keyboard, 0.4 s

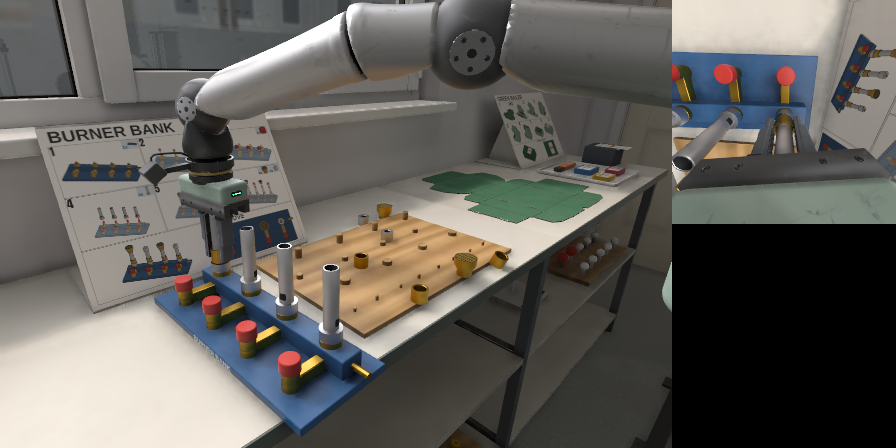R -186 275 590, 0 100 -1, -79 0 61, 26. Base. Camera 358, 0 36 93, 100 -1 0

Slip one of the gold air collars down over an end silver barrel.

> f3 z14
